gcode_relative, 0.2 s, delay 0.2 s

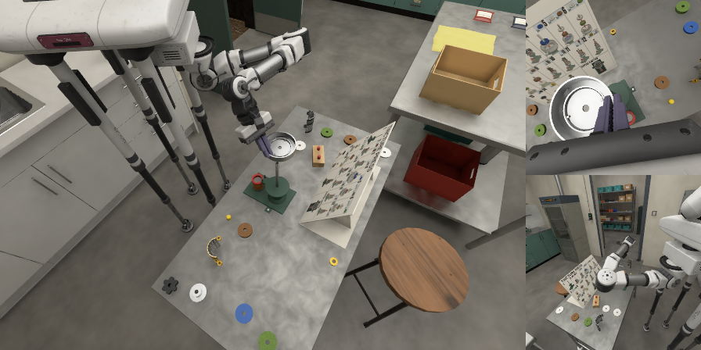R 472 -348 293, 37 -36 -86, -75 -66 -5, 4. Base. Camera 478 -847 928, -3 54 -84, 100 -2 -5

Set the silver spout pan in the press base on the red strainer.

G91 G1 X-3.9 Y-13.9 Z-3.7 A-0.3 B0.5 C-0.1 S0.0
